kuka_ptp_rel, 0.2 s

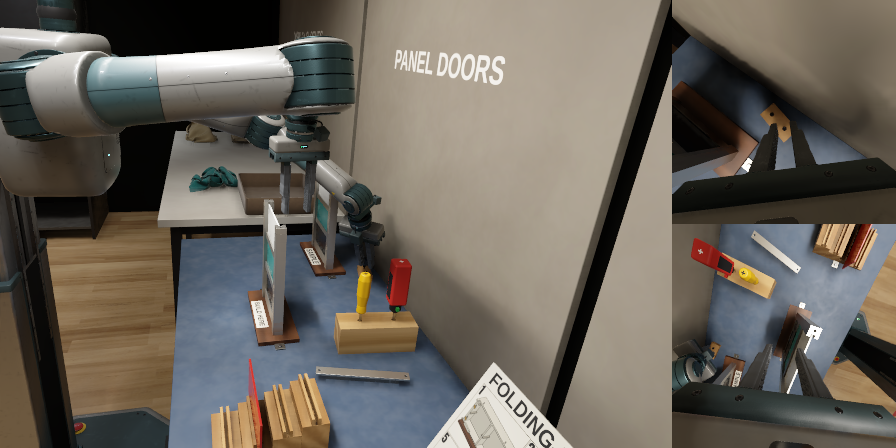R joints 101 25 -101 114 -84 76 -13, 521 -44 322, 0 6 -100, -98 -19 -1, 44. L joints 75 10 -111 53 -116 65 -78, 797 177 57, 30 29 -91, 71 -71 0, 22. Torso joints 796. Base. Camera 318 -1051 676, 27 90 -35, 96 -26 8

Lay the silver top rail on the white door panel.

R: PTP_REL {A1 -1.16, A2 2.94, A3 -1.44, A4 -2.98, A5 -1.40, A6 0.20, A7 -13.24}
